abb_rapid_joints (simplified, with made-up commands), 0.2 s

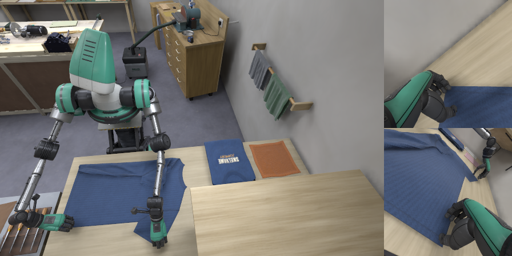R joints 63 24 -32 36 76 -88 -93, 598 -251 24, 1 0 -100, 1 100 0, 38, tips 15 20 125, 21 73 126, 4 74 125, -12 74 122, -28 76 109. L joints 60 14 -28 44 24 -55 10, 722 229 29, 1 0 -100, -100 0 -1, 38, tips 15 -20 124, 21 -73 125, 4 -73 125, -13 -74 122, -28 -76 109. Torso joints 252. Base. Camera 929 358 1126, -63 10 -77, 13 99 2
T_ROB_R: MoveAbsJ [63.2,23.8,-32.2,36.5,76.1,-87.9,-93.2], v10, fine, tool0;
T_ROB_R: g_MoveTo 38.2;
T_ROB_R: Set_thumb [14.9,20.2,124.6];
T_ROB_R: Set_index [21.0,73.4,125.6];
T_ROB_R: Set_middle [3.7,73.5,125.3];
T_ROB_R: Set_ring [-12.5,74.1,121.8];
T_ROB_R: Set_little [-28.0,76.4,109.2];
T_ROB_L: MoveAbsJ [59.8,13.6,-27.5,44.0,23.7,-54.5,9.8], v10, fine, tool0;
T_ROB_L: g_MoveTo 38.0;
T_ROB_L: Set_thumb [14.7,-20.4,124.2];
T_ROB_L: Set_index [21.1,-73.4,125.2];
T_ROB_L: Set_middle [3.8,-73.5,125.1];
T_ROB_L: Set_ring [-12.9,-74.2,121.8];
T_ROB_L: Set_little [-27.5,-75.8,109.4];
Set_torso [252.1];
Set_base [0.0,0.0,0.0];

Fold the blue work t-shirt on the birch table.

T_ROB_R: MoveAbsJ [63.2,23.7,-32.2,36.0,76.0,-87.6,-93.7], v30, fine, tool0;
T_ROB_R: g_MoveTo 38.3;
T_ROB_R: Set_thumb [14.8,20.4,124.6];
T_ROB_R: Set_index [21.0,73.6,125.6];
T_ROB_R: Set_middle [3.7,73.7,125.3];
T_ROB_R: Set_ring [-12.5,74.2,121.7];
T_ROB_R: Set_little [-27.9,76.6,109.2];
T_ROB_L: MoveAbsJ [59.6,13.5,-27.6,43.7,23.5,-54.0,10.0], v30, fine, tool0;
T_ROB_L: g_MoveTo 38.1;
T_ROB_L: Set_thumb [14.8,-20.2,124.2];
T_ROB_L: Set_index [21.1,-72.9,125.2];
T_ROB_L: Set_middle [3.8,-73.8,125.1];
T_ROB_L: Set_ring [-12.8,-74.3,121.7];
T_ROB_L: Set_little [-27.5,-76.2,109.4];
Set_base [0.1,0.0,0.0];
